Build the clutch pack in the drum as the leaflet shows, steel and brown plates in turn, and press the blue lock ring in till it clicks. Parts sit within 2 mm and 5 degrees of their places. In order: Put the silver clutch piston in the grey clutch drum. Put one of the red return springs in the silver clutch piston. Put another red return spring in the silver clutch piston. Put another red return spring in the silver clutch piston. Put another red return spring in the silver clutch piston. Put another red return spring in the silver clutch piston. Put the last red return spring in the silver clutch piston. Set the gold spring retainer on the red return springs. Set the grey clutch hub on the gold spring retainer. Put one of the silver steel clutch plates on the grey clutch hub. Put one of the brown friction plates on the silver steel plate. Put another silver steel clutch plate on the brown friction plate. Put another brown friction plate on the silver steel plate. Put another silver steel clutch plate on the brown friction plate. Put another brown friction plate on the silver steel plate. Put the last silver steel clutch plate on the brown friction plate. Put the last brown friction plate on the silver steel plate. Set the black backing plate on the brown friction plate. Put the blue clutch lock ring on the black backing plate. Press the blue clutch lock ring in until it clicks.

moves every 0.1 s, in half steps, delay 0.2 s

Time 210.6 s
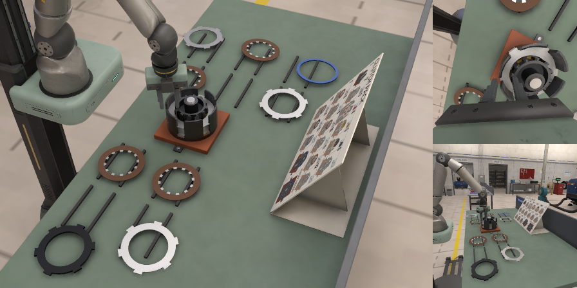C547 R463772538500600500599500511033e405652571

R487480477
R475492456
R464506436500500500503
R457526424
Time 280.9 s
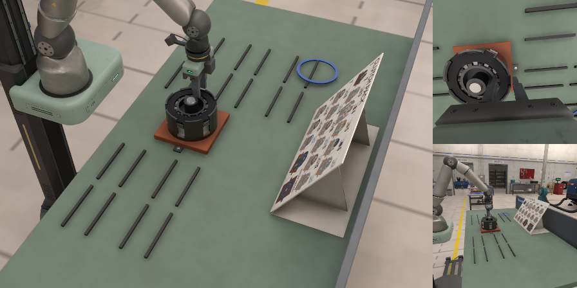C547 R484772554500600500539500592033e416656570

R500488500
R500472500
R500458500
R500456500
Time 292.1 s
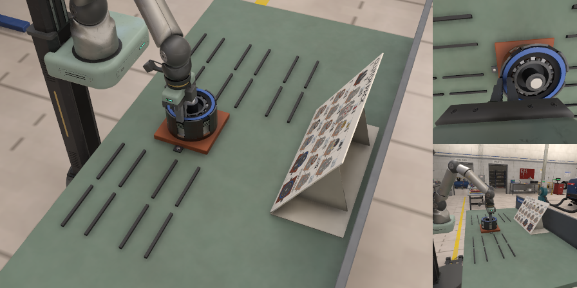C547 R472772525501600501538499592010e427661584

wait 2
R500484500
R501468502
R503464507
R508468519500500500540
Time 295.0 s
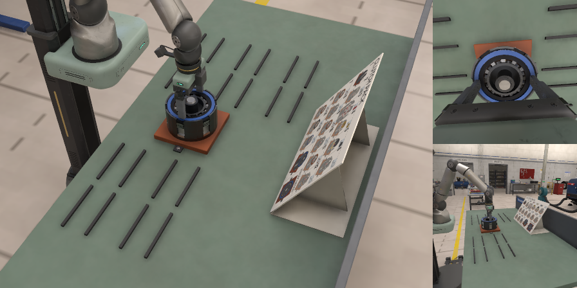C547 R478772540500600500539500592110e428659591

R500424500
R500414500
R499416498
R500428500
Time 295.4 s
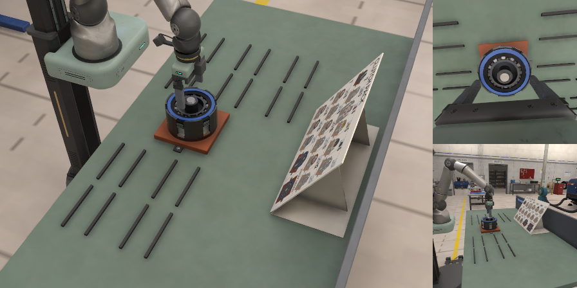C547 R478760540501600500539500592110e424656595

R500446500
R500464500
R500480500
R500490500
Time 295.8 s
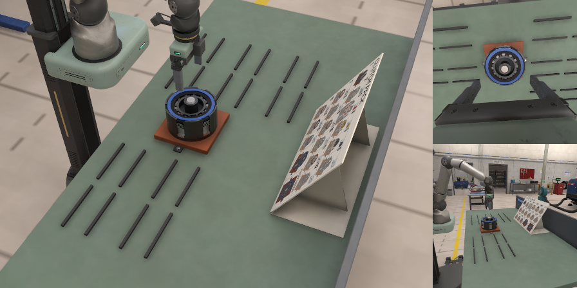C547 R478745540501600500539500592110e419653600

R500496500
hold
hold
hold
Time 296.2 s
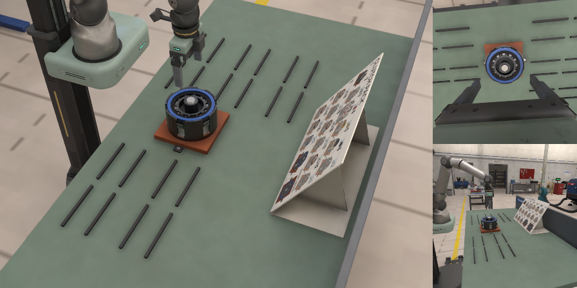C547 R478743540501600500539500592110e419653601

hold
R500502500
hold
hold
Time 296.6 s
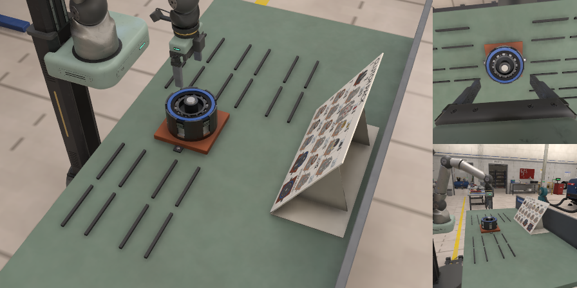C547 R478743540501600500539500592110e419653601

hold
hold
hold
hold
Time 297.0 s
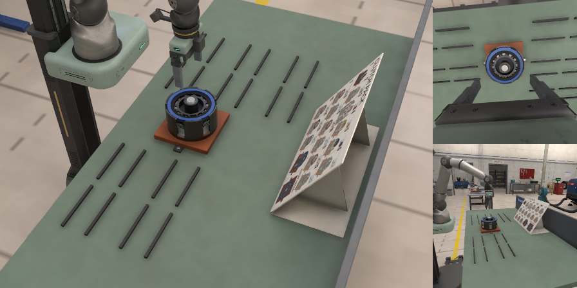C547 R478743540501600500539500592110e419653601

done
